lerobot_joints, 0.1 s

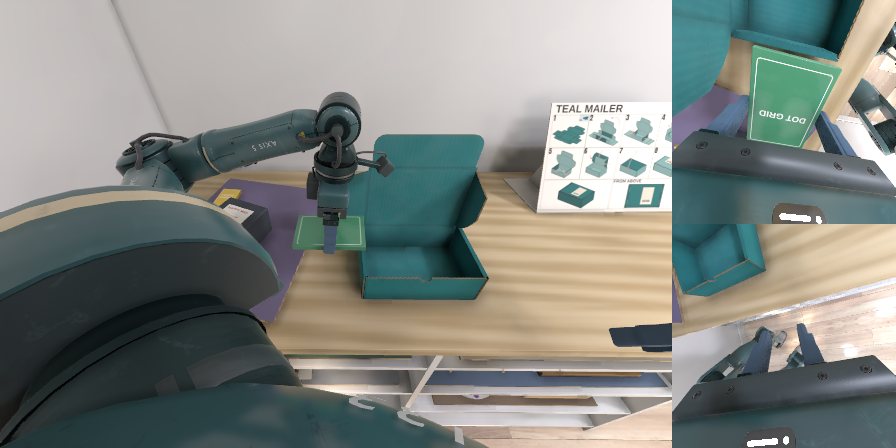R joints 83 44 -75 107 -83 76 20, 453 -85 167, 7 44 -89, 69 -67 -28, 36. L joints 49 75 -37 127 -91 110 2, 333 340 142, -4 5 -100, -71 -71 -1, 90. Torso joints 382. Base. Head 47 41. Camera 87 62 478, 51 55 -66, 73 -68 0
{"right_j1.pos": 83.1, "right_j2.pos": 43.9, "right_j3.pos": -74.8, "right_j4.pos": 107.5, "right_j5.pos": -83.4, "right_j6.pos": 75.9, "right_j7.pos": 19.8, "right_grip.pos": 32, "left_j1.pos": 48.7, "left_j2.pos": 75.0, "left_j3.pos": -37.4, "left_j4.pos": 126.6, "left_j5.pos": -91.0, "left_j6.pos": 109.7, "left_j7.pos": 1.8, "left_grip.pos": 81, "t1.pos": 382.0, "forward.pos": 0.0, "left.pos": 0.0, "turn_left.pos": 0.0, "pan.pos": 47.0, "tilt.pos": 41.1}

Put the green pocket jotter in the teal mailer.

{"right_j1.pos": 83.0, "right_j2.pos": 43.9, "right_j3.pos": -74.8, "right_j4.pos": 107.5, "right_j5.pos": -83.4, "right_j6.pos": 75.8, "right_j7.pos": 19.7, "right_grip.pos": 32, "left_j1.pos": 60.0, "left_j2.pos": 63.9, "left_j3.pos": -48.8, "left_j4.pos": 120.9, "left_j5.pos": -94.0, "left_j6.pos": 112.2, "left_j7.pos": 8.8, "left_grip.pos": 79, "t1.pos": 383.2, "forward.pos": 0.1, "left.pos": -0.2, "turn_left.pos": 0.0, "pan.pos": 47.0, "tilt.pos": 41.1}
